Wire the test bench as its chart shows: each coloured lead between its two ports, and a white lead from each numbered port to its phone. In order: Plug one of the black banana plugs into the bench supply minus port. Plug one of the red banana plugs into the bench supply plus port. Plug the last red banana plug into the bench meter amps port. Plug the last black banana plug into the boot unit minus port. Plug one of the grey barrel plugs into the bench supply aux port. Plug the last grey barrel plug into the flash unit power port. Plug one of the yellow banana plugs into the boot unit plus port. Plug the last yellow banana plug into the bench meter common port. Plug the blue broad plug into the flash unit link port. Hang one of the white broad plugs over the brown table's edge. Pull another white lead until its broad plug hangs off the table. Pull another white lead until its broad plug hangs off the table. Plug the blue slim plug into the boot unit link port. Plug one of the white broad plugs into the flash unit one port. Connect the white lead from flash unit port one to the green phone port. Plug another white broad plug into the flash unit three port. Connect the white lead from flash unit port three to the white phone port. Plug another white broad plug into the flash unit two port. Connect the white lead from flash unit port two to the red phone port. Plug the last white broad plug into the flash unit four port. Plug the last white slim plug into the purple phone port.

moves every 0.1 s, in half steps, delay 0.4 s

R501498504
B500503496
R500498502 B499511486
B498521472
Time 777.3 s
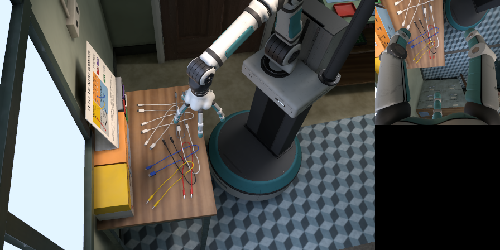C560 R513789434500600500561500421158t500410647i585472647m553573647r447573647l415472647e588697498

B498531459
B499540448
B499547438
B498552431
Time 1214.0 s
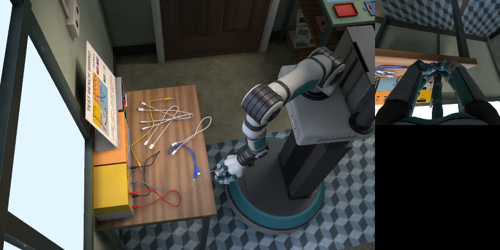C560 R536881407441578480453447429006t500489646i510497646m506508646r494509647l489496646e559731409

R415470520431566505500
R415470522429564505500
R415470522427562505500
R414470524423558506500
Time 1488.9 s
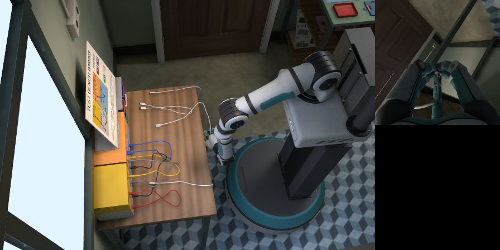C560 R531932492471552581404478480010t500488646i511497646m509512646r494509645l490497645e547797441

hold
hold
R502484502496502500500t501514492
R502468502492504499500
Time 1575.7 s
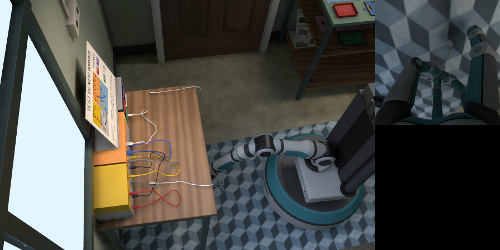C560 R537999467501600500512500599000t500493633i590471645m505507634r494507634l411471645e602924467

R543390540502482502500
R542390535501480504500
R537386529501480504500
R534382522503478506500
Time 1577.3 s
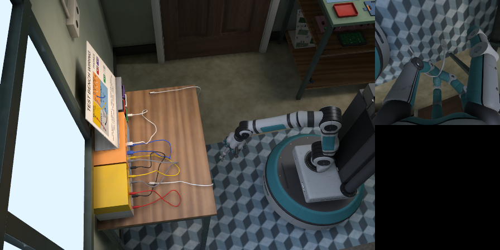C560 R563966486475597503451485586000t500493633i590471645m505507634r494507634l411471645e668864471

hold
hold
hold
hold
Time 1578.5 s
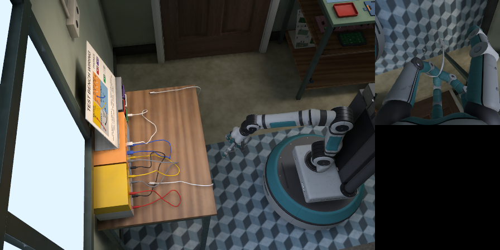C560 R565952486469595504444478580000t500493633i590471645m505507634r494507634l411471645e681862469

R502458500e500460500
R500452500e500458500
R500448500e502458500
R502448502e502458500
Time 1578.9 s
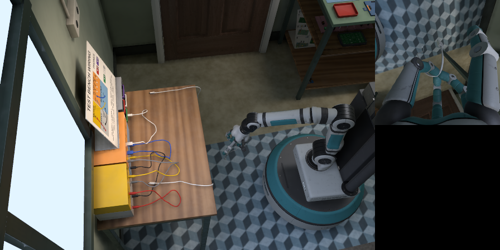C560 R565945486469595504444478580000t500493633i590471645m505507634r494507634l411471645e680856469

R502452502e502458500
R502458500e500458500
R500460500e498458500
R500458500e498458500
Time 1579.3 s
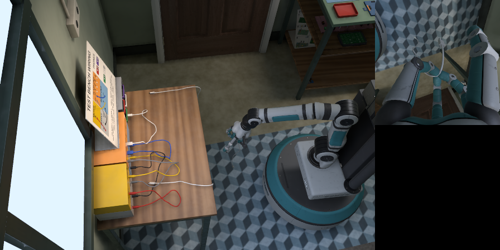C560 R565936486469595504444478580000t500493633i590471645m505507634r494507634l411471645e681849469

R502456500e500458500
R502456500e500458500
R502456502e500458500
R500458502e500458500
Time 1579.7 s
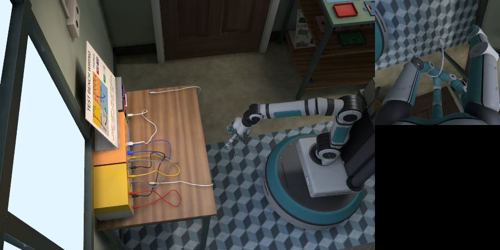C560 R565927486469595504444478580000t500493633i590471645m505507634r494507634l411471645e681840469

R500460500e498458500
R502458500e500458500
R502456502e500458500
R502454502e500458500
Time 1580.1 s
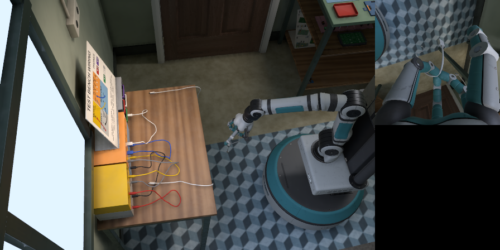C560 R565917486469595504444478580000t500493633i590471645m505507634r494507634l411471645e681830469

R500456500e500458500
R500458500e500458500
R502456500e500458500
R502456502e500458500
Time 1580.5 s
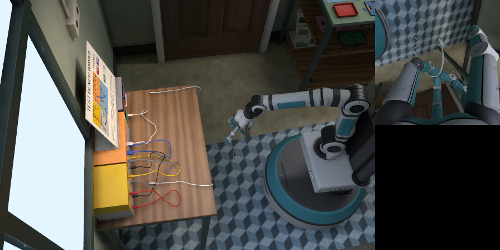C560 R565907486469595504444479580000t500493633i590471645m505507634r494507634l411471645e681819469

R502456502e500458500
R500458500e500458500
R502456500e500458500
R502458500e500458500
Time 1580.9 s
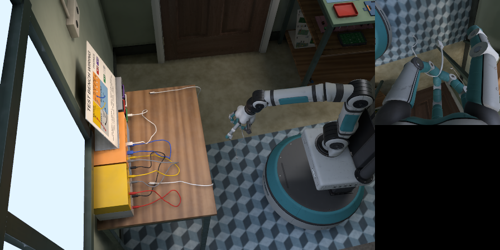C560 R565899486469595504444478580000t500493633i590471645m505507634r494507634l411471645e681812469

R502458502e500458500
R500456502e500458500
R500456500e500458500
R502458500e500458500
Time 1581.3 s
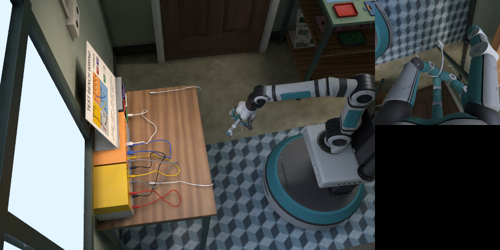C560 R565888486469595504444478580000t500493633i590471645m505507634r494507634l411471645e681800469

R502456500e500458500
R502456502e500458500
R500458502e500458500
R502458502e500458500
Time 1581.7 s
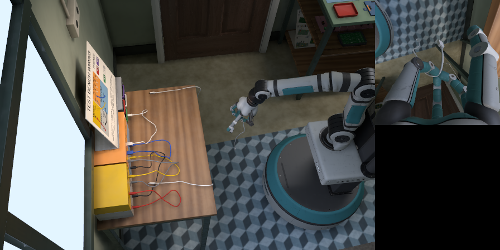C560 R565879486469595504444478580000t500493633i590471645m505507634r494507634l411471645e681791469

R502456500e500458500
R502456500e500458500
R500458500e500458500
R500460502e498458500
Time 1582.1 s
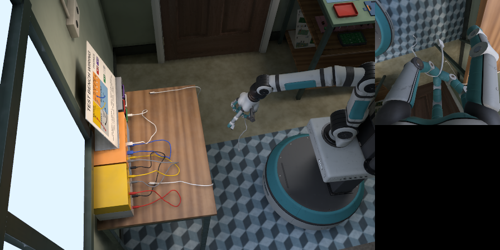C560 R565870486469595504444478580000t500493633i590471645m505507634r494507634l411471645e681782469

R502464502e498458500
R502470500e498462500
R502478500e498474500
R500484502e500484500
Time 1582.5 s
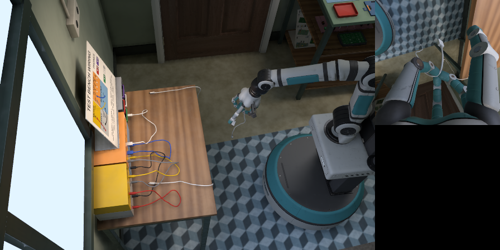C560 R565862486469595504444478580000t500493633i590471645m505507634r494507634l411471645e681775469

R502490502
hold
hold
hold
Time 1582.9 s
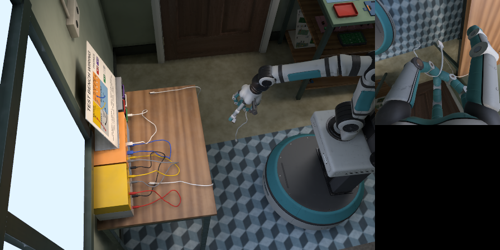C560 R565857486469595504444479580000t500493633i590471645m505507634r494507634l411471645e680767469

hold
hold
R500496500
R500490500e500492500
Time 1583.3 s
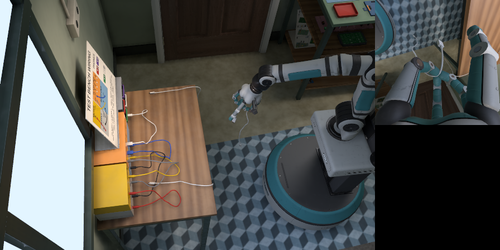C560 R565856486469595504444479580000t500493633i590471645m505507634r494507634l411471645e680766469

R502484502e500484500
R502478502e500478500
R502472502e500474500
R502464500e500466500
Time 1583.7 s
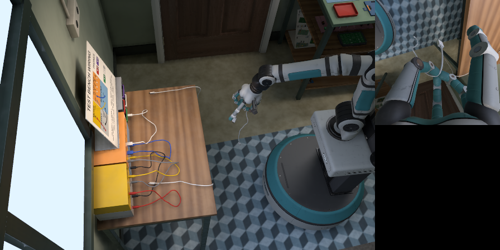C560 R565856486469595504444479580000t500493633i590471645m505507634r494507634l411471645e680766469

R502458500e500460500
R502454500e500458500
R500450502e502458500
R500448502e502458500
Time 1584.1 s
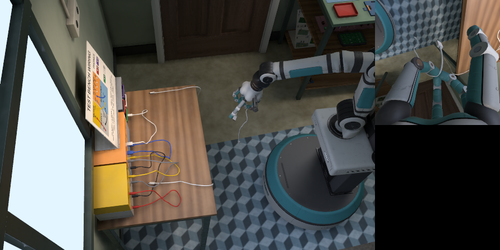C560 R565850486469595504444479580000t500493633i590471645m505507634r494507634l411471645e680760469

R502452502e502458500
R502458500e500458500
R502456500e500458500
R502456500e500458500
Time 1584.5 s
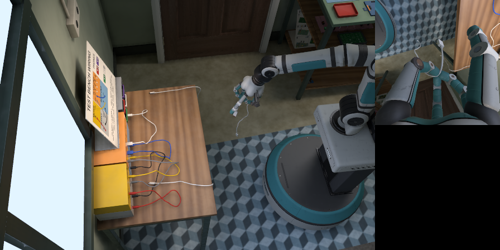C560 R565839486469595504444478580000t500493633i590471645m505507634r494507634l411471645e681751469

R502456502e500458500
R502460502e500458500
R502458502e500458500
R502456500e500458500
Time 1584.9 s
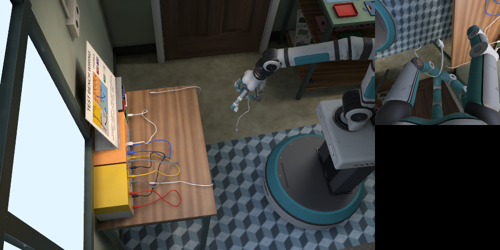C560 R565830486469595504444478580000t500493633i590471645m505507634r494507634l411471645e681742469

R502456500e500458500
R502454502e500458500
R502456502e500458500
R502458502e500458500
